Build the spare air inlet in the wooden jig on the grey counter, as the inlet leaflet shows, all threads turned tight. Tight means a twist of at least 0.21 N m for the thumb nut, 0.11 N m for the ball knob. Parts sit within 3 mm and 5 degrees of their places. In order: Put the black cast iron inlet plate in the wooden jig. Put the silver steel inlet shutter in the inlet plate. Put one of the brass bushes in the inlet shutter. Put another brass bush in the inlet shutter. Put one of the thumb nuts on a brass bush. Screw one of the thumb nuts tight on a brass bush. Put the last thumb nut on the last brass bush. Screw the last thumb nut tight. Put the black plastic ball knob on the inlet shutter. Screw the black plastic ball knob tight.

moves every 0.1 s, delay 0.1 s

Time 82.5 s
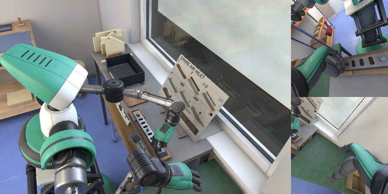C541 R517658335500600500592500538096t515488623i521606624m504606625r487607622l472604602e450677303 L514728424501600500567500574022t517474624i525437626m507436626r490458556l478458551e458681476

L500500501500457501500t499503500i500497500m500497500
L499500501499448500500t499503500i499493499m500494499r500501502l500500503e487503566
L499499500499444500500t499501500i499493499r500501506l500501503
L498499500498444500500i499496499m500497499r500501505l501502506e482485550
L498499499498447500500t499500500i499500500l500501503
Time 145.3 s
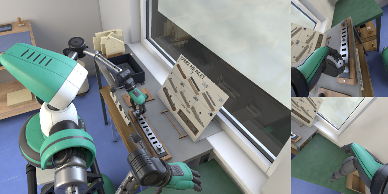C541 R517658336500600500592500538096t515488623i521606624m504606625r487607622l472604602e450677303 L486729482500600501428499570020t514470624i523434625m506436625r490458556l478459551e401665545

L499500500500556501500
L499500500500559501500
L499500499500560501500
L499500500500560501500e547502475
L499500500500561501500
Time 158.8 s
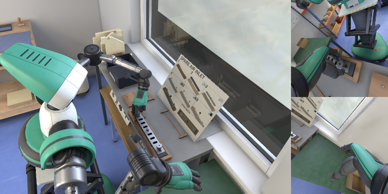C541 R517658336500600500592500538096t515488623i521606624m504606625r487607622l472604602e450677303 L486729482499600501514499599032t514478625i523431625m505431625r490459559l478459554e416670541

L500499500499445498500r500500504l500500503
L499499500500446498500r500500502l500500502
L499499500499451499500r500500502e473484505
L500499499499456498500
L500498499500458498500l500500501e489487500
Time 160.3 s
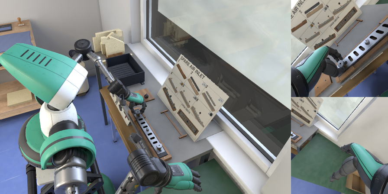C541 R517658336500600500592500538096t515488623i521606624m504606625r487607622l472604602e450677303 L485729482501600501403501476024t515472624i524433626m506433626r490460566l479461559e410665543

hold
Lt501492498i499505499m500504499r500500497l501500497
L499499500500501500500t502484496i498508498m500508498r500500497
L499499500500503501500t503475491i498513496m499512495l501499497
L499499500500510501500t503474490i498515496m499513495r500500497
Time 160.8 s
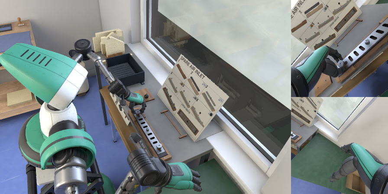C541 R517658336500600500592500538096t515488623i521606624m504606625r487607622l472604602e450677303 L486729482501600501403501477020t515470624i524435625m506436625r490460562l479461556e410665543

L500500500500516500500t503473489i498517495m499514494r500500497l500500498
L500500500500521500500t503472489l500500498
L500500500500522500500i497517494r500499497
L500500500500523500500t501472488l500499498
L500500500500523500500
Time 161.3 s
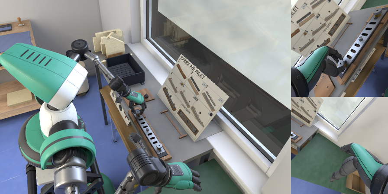C541 R517658336500600500592500538096t515488623i521606624m504606625r487607622l472604602e450677303 L485729482500600501400500503018t517469624i524436626m505437625r490460558l479460553e404667545

L500500500500523500500t500475490i498515495m501511495r500499499l500499499e489499503
L500500500500524500500l500499499
L500500500500524501500t499475491r499499499
L499500499500523501500t499472488i497517494m500513495r499499499l500499499
L499500499500523500500t499468486i497519493m500514494l500499500
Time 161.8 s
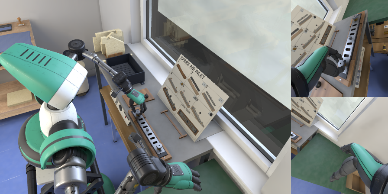C541 R517658336500600500592500538096t515488623i521606624m504606625r487607622l472604602e449677303 L486729482500600501409500542018t518469624i524435626m506437625r490458556l478459551e399667546

L499500499500524500500t500465483i497520492m500516493r500499500
L499500499500524500500
L499500499501523500500t499466483
L499500498501518500500
L498500498500513501500
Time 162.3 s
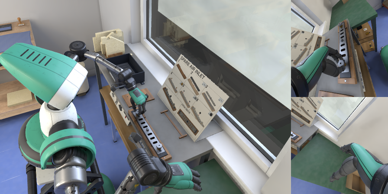C541 R517658336500600500592500538096t515488623i521606624m504606625r487607622l472604602e450677303 L486729482501600500432500573016t520468624i525436625m505438625r490457556l478458551e401670546

L498500498500510501500t495466484
L498500498500509501500
L498500498501509500500
L498500498501508500500
L498500498500509501500e505499499
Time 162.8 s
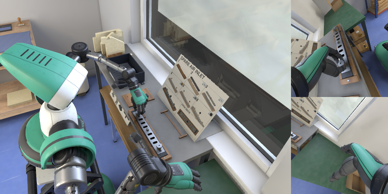C541 R517658336500600500592500538096t515488623i521606624m504606625r487607622l472604602e450677303 L486729482501600500445500584016t520468624i525436625m505439624r490457556l478458551e403671546

L498500498500509501500t493466483m500514493
L499499499500497500500
L499499499501494499500
hold
hold
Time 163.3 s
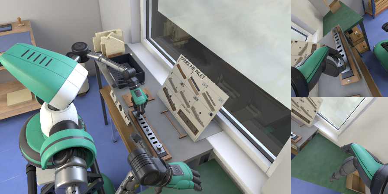C541 R517658336500600500592500538096t515488623i521606624m504606625r487607622l472604602e450677303 L486729482501600500447500585016t519468624i525436625m505439624r490457556l478458551e403671545

Lt493466484
L500499500500504500500
L500499500500509500500
L500499499500514500500
L500499499500516500500
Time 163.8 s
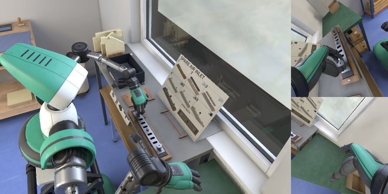C541 R517658336500600500592500538096t515488623i521606624m504606625r487607622l472604602e450677303 L486729482501600500453500588016t519468624i525436625m505439624r490457556l478458551e405672545

L500499499500515500500t492466483
L499499499500511501500
hold
L499499499501503500500t491466483
hold
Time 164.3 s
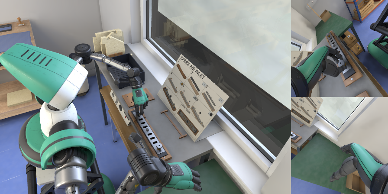C541 R517658336500600500592500538096t515488623i521606624m504606625r487607622l472604602e450677303 L486729482501600500468500595016t519468624i525436625m505439624r490457556l478458551e408673544

hold
Lt490466483
L499499500500500500500t493472488i496516495m501512495
L499499500499494500500t496489496i498506498m501504498
L499499499499488500500t500501500i501500500m500499500
L499499499500489500500t500501500i501499500
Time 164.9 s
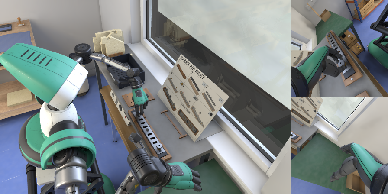C541 R517658336500600500592500538096t515488623i521606624m504606625r487607622l472604602e450677303 L486729482501600500465500594017t519469624i524435626m505438625r490457556l478458551e407673545

L499498500t500501500i500498500m500498500
L500492500500493500500t500501500i500498500m500498500
L500486500500487500500t499505500i500495500m500495500r500500501l500500501
L500482501500482500500t498509500i499493500m501491500r500501502l501502503
L500483503500480500500t497507500i499495500m501493500r500502506l501503504
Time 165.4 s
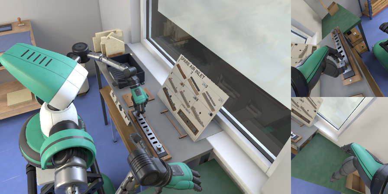C541 R517658336500600500592500538096t515488623i521606624m504606625r487607622l472604602e450677303 L486726482501600500449500586024t519472624i525432626m504435625r490457556l478458551e404671545

L503486510500480500500m501496500r500501504l500501504e489490501
L505490517500480500500m501499500l500501502e488491501
L508494524500480500500i499500500r500500502l500500502
L508498527500480500500t499500501
L509500529500480500500r500500502l500500503
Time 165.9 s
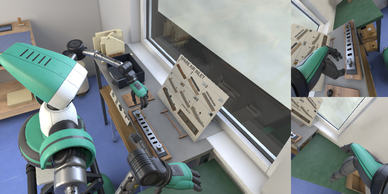C541 R517658336500600500592500538096t515488623i521606624m504606625r487607622l472604602e449676303 L489720489501600500421500561037t516479624i524427626m506428625r490459562l478461556e397667546

L509500530500479500500r500500502l501500502
L510499530500479500500r500500502
L509500530500480500500r500500502l501500501
L509500530500480500500
L509501530501480500500r500501501
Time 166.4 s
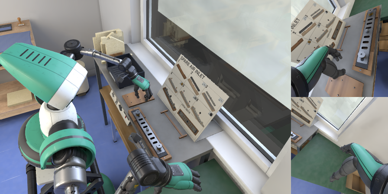C541 R517658336500600500592500538096t515488623i521606624m504606625r487607622l472604602e449677303 L493720503500600500406500533037t515479625i523427626m506428625r490459565l479461559e394668547

L509502528501480500500r500501501
L508504525500480500500e502496500
L507505522500480500500
L507505521500480500500
L505505516501483500500
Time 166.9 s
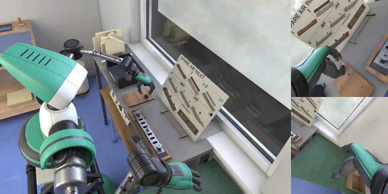C541 R517658336500600500592500538096t515488623i521606624m504606625r487607622l472604602e450677303 L497722517500600500400500495037t515479625i523427626m506428625r490460566l479461559e394667547

L504505513501487500500
L502503508501492500500
L501502505500495500500
L501500502
L501500501500499500500
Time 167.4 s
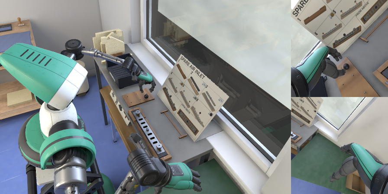C541 R517658336500600500592500538096t515488623i521606624m504606625r487607622l472604602e450677303 L499724522499600500402499478037t515479625i523427626m506428625r490460566l479461559e395667547

hold
hold
hold
L498508500
L497517500500499499500
L497523500
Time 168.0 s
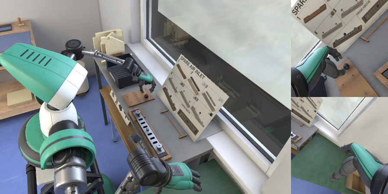C541 R517658336500600500592500538096t515488623i521606624m504606625r487607622l472604602e450677303 L499726522499600500403499477037t515479625i523427626m506428625r490460566l479461559e396667547

L499522500t500496500i500503500m500502501
L500518500t500493500i500506500m500504501
L500513500m500505500
L499507500t500494500i500506500m500506500
Lt500494500i500506500m500506500
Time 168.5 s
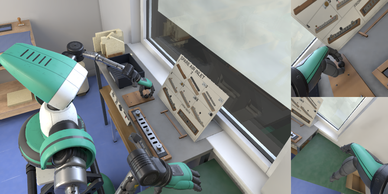C541 R517658336500600500592500538096t515488623i521606624m504606625r487607622l472604602e450677303 L498735522500600500403500476025t515472625i523433626m506433625r490460566l479461559e396671547

Li500506500m500505500
Lt500497499i500502499m500502499
Lt500492497i499503498m500503498r500500499l500500499
Lt501487496i499505498m500505498r500500497l500500497
Lt501486496i499506499m500506498
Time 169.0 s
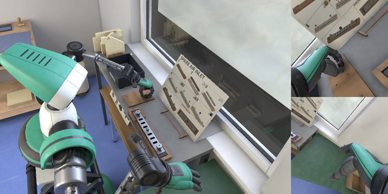C541 R517658336500600500592500538096t515488623i521606624m504606625r487607622l472604602e450677303 L498736522500600500403500477020t515470624i524436625m506435625r490460565l479461558e396671547

Lr500500497
Li499507498m500507497r500500497l501499498
L500495500500499500500l501499498
L500488500500498500500r500500497l501499498e501493499
L500477499500496500500m500506498r500500497l500500498
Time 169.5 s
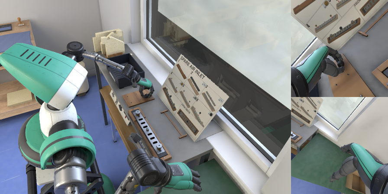C541 R517658336500600500592500538096t515488623i521606624m504606625r487607622l472604602e450677303 L498734522500600500403500475019t515470624i524436625m506435625r490460561l479460555e396670547

L500467499500494500500
L500463489500493500500r500499497l500500498
L500466474500492500500
L500476459500491500500e521484493
L500487450500491500500r499499499l500499499e529484490
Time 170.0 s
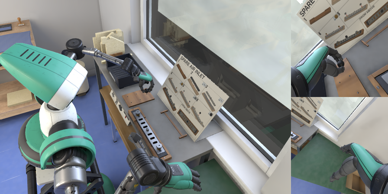C541 R517658336500600500592500538096t515488623i521606624m504606625r487607622l472604602e450677303 L498719516500600500406500465019t515470624i524436625m506435625r490459557l479460552e397666546

L501495445500493501500e535484487
L500499444500493501500e538485484
L500499444500493500500r500498499e540485480
L500500445500493500500e541488477
L500499445500493500500e542488472
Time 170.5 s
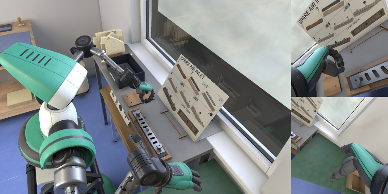C541 R517658336500600500592500538096t515488623i521606624m504606625r487607622l472604602e449676303 L498717489500600500412500453019t515470624i524436625m506435625r490458556l478459551e414658539

L500499445500493501500
L500499444500493501500
L500499444499494500500
L499499447499494500500e534493460
L499500452500494500500
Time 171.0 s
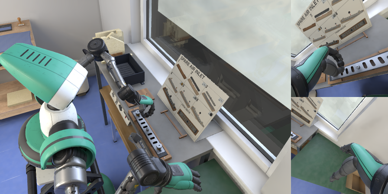C541 R517658336500600500592500538096t515488623i521606624m504606625r487607622l472604602e450677303 L498717461500600500418500443019t515470624i524436625m506435625r490457556l478459551e435654523

L500504464500495500500
L501514483500497500500
L502517499
L501514506
L500508505499500500500
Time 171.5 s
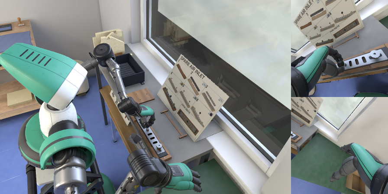C541 R517658336500600500592500538096t515488623i521606624m504606625r487607622l472604602e449677303 L498722450499600500422500438019t515470624i524436625m506435625r490457556l478459551e444655511

L499504504
hold
L500501501
hold
hold
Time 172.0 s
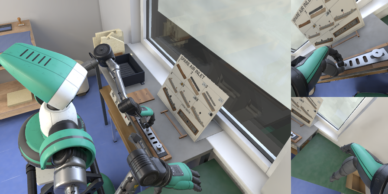C541 R517658336500600500592500538096t515488623i521606624m504606625r487607622l472604602e449677303 L498724451499600500422499438019t515470624i524436625m506435625r490457556l478459551e444655512

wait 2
L501500500
L502501501
L502502501
L501503502
hold
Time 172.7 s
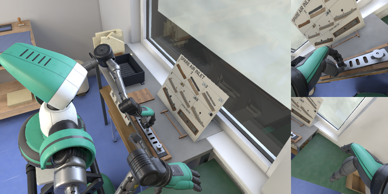C541 R517658336500600500592500538096t515488623i521606624m504606625r487607622l472604602e449677303 L499724452499600500422499437019t515470624i524436625m506435625r490457556l478459551e444656512

L500502502
L500502501
L500503501
L500502501
L500502501
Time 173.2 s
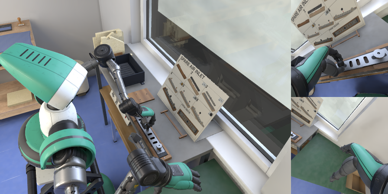C541 R517658336500600500592500538096t515488623i521606624m504606625r487607622l472604602e449677303 L499725452499600500422499438019t515470624i524436625m506435625r490457556l478459551e444657512

L499502500
L499502500
L500502500
L500502500
L500500500
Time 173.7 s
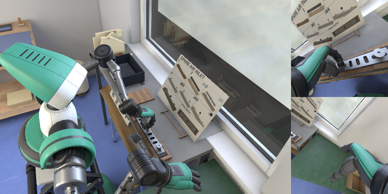C541 R517658336500600500592500538096t515488623i521606624m504606625r487607622l472604602e449677303 L499726452499600500422500438019t515470624i524436625m506435625r490457556l478459551e444657512

hold
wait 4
L500500500500503500500
L500500501500517500500t503483495i499508498m499508497
L500500501500534500500t503482494m499509497
L500500501500549500500t502481494e472502536
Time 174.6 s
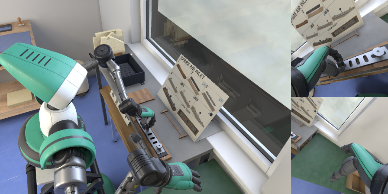C541 R517658335500600500592500538096t515488623i521606624m504606625r487607622l472604602e449677303 L499726452499600500417499444019t516470624i524436625m506436625r490457556l478459551e443657514

L500500501500556500500i499508497
L500500501500555500500
L499501501500552500500e475507525
L500500501499548500500e482501515
L500500501499546500500
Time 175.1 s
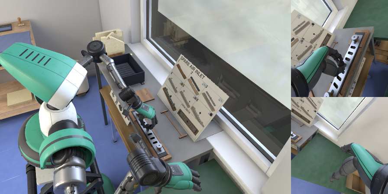C541 R517658336500600500592500538096t515488623i521606624m504606625r487607622l472604602e449677303 L499726453499600501407499536018t517469624i524436625m505436625r490457556l478459551e429660531

L500500501499544500500t499483495i498509498
L501500500499544500500e504536505
L501500500499546501500e512551499
L501500501500549501500e519550490
L501501501500554501500
